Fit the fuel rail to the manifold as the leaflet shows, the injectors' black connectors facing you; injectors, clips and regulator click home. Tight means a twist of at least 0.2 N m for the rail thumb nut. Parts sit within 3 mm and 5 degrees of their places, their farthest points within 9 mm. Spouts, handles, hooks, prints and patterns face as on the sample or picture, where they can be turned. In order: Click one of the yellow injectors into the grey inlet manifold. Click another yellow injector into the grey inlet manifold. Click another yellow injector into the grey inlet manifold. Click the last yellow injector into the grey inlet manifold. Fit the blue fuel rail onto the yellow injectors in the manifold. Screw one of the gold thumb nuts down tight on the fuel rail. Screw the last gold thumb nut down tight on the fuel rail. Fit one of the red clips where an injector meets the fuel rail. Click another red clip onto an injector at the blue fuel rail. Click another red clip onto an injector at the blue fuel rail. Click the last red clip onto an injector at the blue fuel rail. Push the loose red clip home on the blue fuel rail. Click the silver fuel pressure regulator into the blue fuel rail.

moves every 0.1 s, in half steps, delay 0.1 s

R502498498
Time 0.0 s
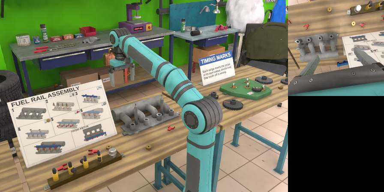C526 R471631553500600500422500437110

B499496500
B498486500
B496472500
B494459500
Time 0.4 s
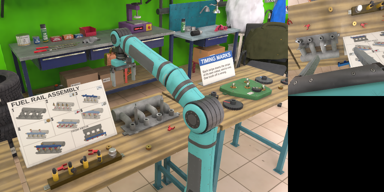C526 R474631554500600500422500437110

B492449500
B490442500
B490438500
B490438500
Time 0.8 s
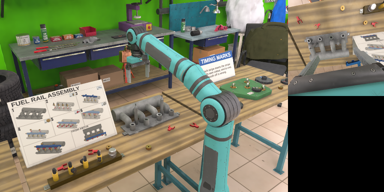C526 R494631566500600500422500437110

B491442500
B492448500
B493457500
B495470500
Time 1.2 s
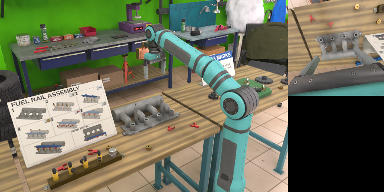C526 R515631578500600500422500437110

B497484499
hold
hold
hold
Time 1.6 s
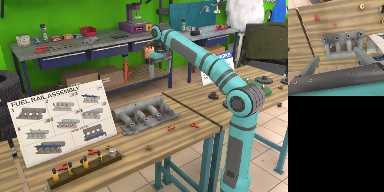C526 R520631581500600500422500438110

hold
hold
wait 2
R491488484500502500460
R477482465500506500460
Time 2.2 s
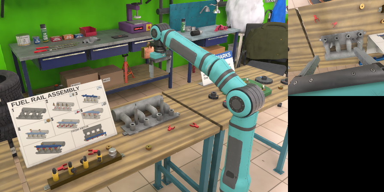C526 R520631581500600500422500438110

R454492436500508500460
R439510416500510500460
R428528403500512500474
R426536399500512500500
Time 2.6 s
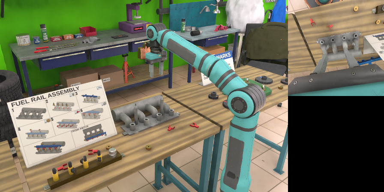C526 R513630572500600500419500441042

R424540399500512502500
R424540397500512502500
R426542397500512502500
R426542397498512502500
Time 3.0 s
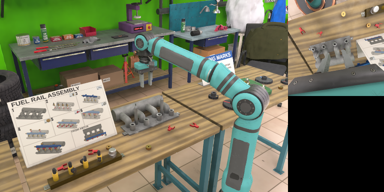C526 R499638554501600500415501447038

R424542399498512502500
R424542399498512502500
R424542399500512500500
R426542397500512500500
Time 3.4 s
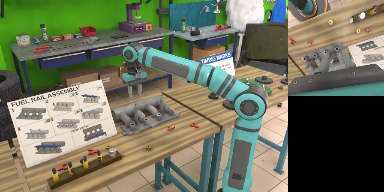C526 R485646535500600500411500454038

R426542397500512500500
R424542399498512502500
R424542399498512502500
R424542399498512502500
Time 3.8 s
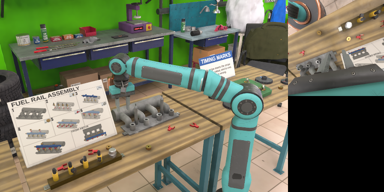C526 R471654517501600501408501461038

R426542399500512502500
R426544401500512502500
R428548403498512502500
R433552411498512500500
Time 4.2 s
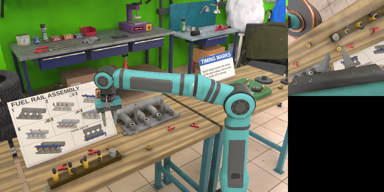C526 R457662499500600501405501468038

R451552432498510500500
R468548455
R487530477
hold
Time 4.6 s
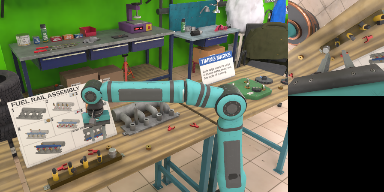C526 R447671485501600500404501474038

R502500500500502502500
hold
hold
R502522500
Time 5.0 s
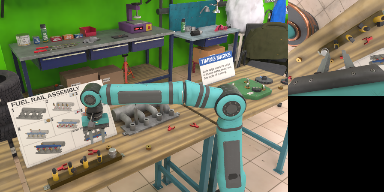C526 R446673484500600500403500475038

R500548500
R500568500
R500570500
R502560500
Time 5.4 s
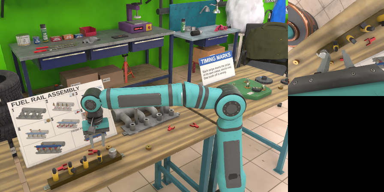C526 R446681484500600500403500475038

R502546500
R504526498
hold
hold
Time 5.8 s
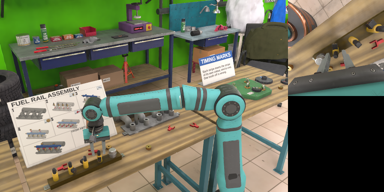C526 R446690484500600500403500475038

hold
R502496500500500500462
hold
hold
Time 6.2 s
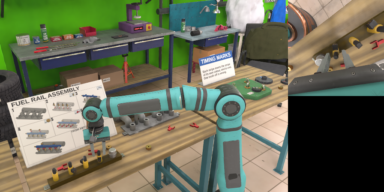C526 R446690484500600500403500475027

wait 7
R504496500
hold
hold
R504470500
R504446502500498500500
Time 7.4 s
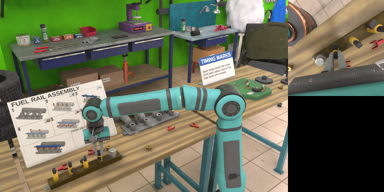C526 R446690484500600500403500475013

R510426512500494500500
R519424529500490500500
R534434559500486500500
R547448586500482500500
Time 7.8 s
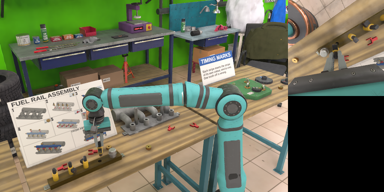C526 R448678488500600500404500471013

R556468606500480500500
R560480612500480500500
R562490614502480500500
R564492617502480500500
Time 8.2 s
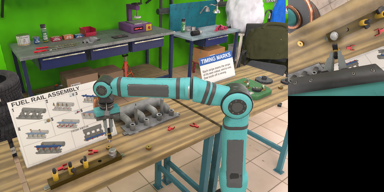C526 R457673507500600499409500459013

R564494617502482500500
R562494616502482500500
R562496616502482500500
R562498616502480500500
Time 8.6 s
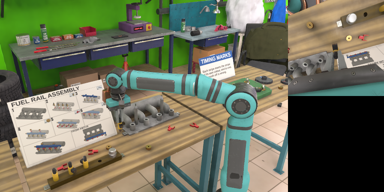C526 R468672528500600500414500448013

R562504614502480500500
R558510606502480500500
R545520582502484498500
R530526555502488498500
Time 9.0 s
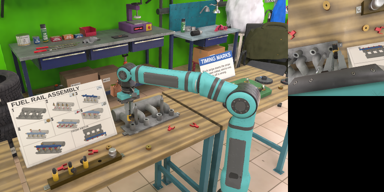C526 R479673548499600500421499438013

R515522527
R508510510
hold
hold
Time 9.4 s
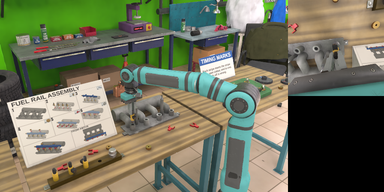C526 R481677553500600500424501435013

R500508500
R500518500498502502500
R500526500
R502528500
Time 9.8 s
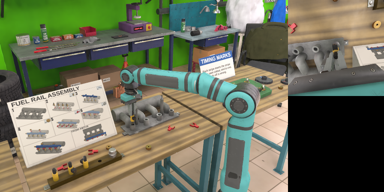C526 R481679553500600500423500436013

R502530500500502500500
R502532500
R502532500
R502530498
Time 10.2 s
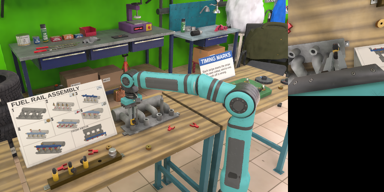C526 R481685553500600500423500436013

R502526500
R502524500
hold
hold
R502512500
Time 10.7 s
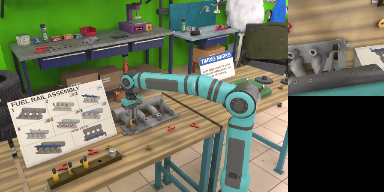C526 R481685553499600500423500436013

R502502500
R502496500
R504492498
R504492498
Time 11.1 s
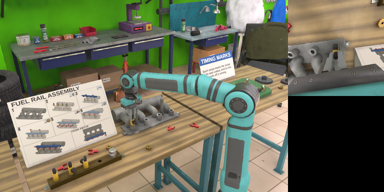C526 R481685553500600500423500437013

hold
hold
R504492498500500500525
hold
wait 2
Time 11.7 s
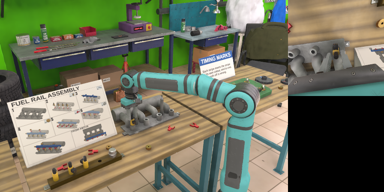C526 R481684553500600500423500436038

hold
hold
R500472496
R496444492
R485418473
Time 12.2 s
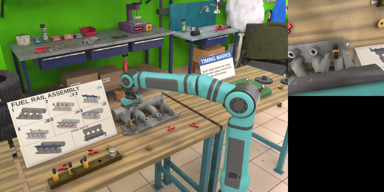C526 R481683553500600500423500437038

R470410453
R447424422
R430448399
R417474381
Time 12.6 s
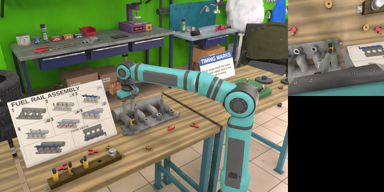C526 R476669546500600500423500437038

R413492375
R411502372
R411504372
R411504370
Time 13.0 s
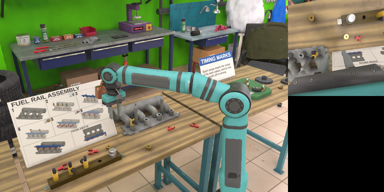C526 R460666524500600500423501437038

R411504370
R413504371498502502500
R413504373
R413504373
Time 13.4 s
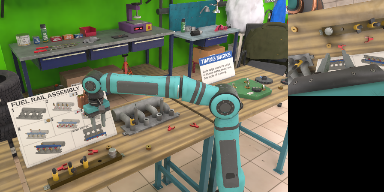C526 R443667501500600501423501437038

R411506372
R415510377
R422518387
R441526414
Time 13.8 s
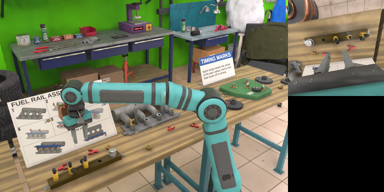C526 R427668478500600500422500437038

R462532444
R485522473
R496510490
hold
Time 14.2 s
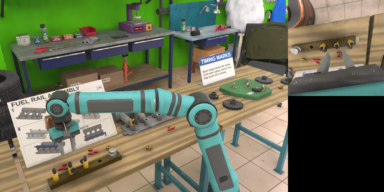C526 R418674466500600500422500437038

hold
R502520500
R502544500
R502564500
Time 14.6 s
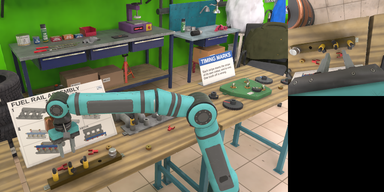C526 R418675465500600500422500437038

R502566498
R504556498
R504542498
R504524500
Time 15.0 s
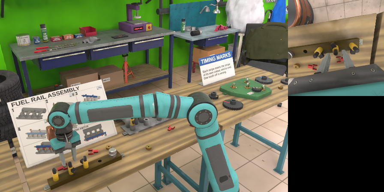C526 R418687465500600500422500437038

hold
hold
hold
R502496500500500500462
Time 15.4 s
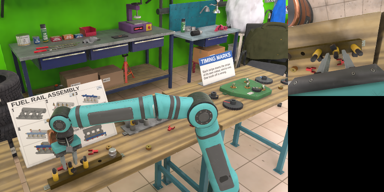C526 R418690465500600500422500437038

hold
hold
hold
hold
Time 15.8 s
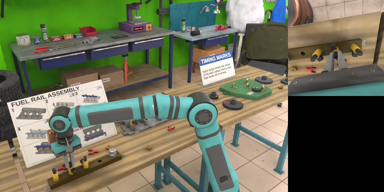C526 R418690465500600500422500437013

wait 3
R502472500
R504442500500502500500
R512410506500504500500
R525394517500506500500
R549400538500508500500
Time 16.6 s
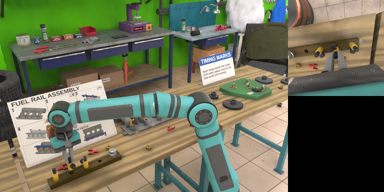C526 R418682466500600500422500438013

R570418557500508500500
R587448573500508500500
R597470580500508500500
R603488584502510500500
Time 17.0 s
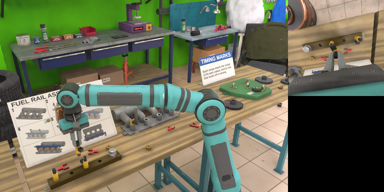C526 R429667475500600499419499442013

R603494586502510500500
R601496588502508500500
R599496592500508500500
R594496594500508500500
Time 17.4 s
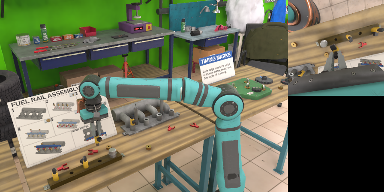C526 R447666490499600499415499447013

R594496596502510500500
R590496598502510498500
R588496601502508498500
R584496603502508500500
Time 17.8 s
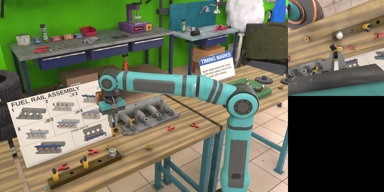C526 R464666508499600499412499452013

R580496607502508500500
R578496609502510500500
R572496613500510498500
R570496615500508500500
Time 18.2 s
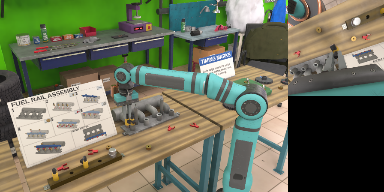C526 R478665527499600499410499457013

R566498617502508500500
R566502617502508500500
R564508615502510498500
R558526606502510498500
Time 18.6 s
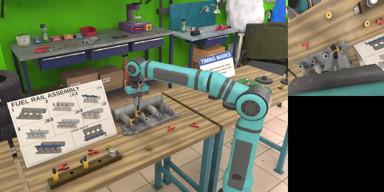C526 R491665548499600499408499462013

R548542592502508498500
R534554563502506500500
R519552537502504500500
R509536514
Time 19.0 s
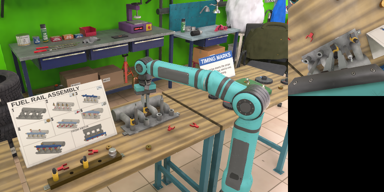C526 R500672565500600499406499467013

hold
hold
R500498498
hold
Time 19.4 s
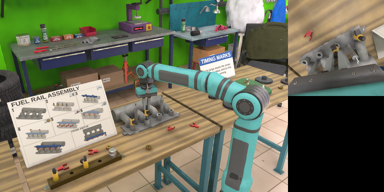C526 R501677566500600500405500468013

hold
hold
hold
R500498498
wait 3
R502504498
R502512498498498500500
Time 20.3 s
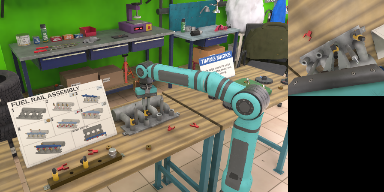C526 R500677566500600500405500468013

R502520500
R500526500500498500500
R502530500
R502532498
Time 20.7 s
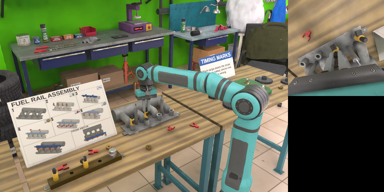C526 R500681567500600499406499467013

R502532498
R500530498
R500532500
R500532500
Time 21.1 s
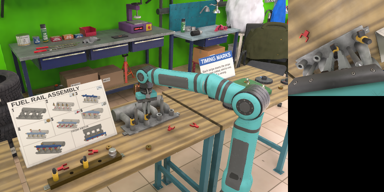C526 R501684566499600500406499467013

hold
hold
R502514498
R502502498
R502496498
R502492498
R502490498
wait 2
